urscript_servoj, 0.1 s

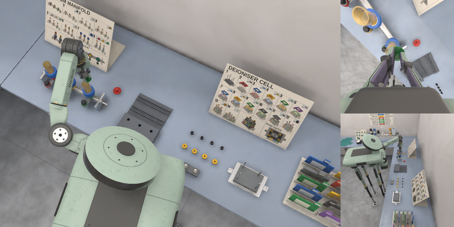R joints -93 109 72 86 72 108 142, 579 380 225, 1 0 -100, 64 -77 0, 13. Torso joints 603. Base. Camera -153 -246 1771, 38 12 -92, 25 -97 -2
servoj([-1.6293, 1.8982, 1.2588, 1.5013, 1.2482, 1.8818, 2.4748])
rq_move(226)
set_torso([0.603])
set_base([0.000, 0.000, 0.0000])

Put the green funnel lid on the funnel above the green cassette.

servoj([-1.6697, 1.8855, 1.2564, 1.5224, 1.2553, 1.8844, 2.4976])
rq_move(254)
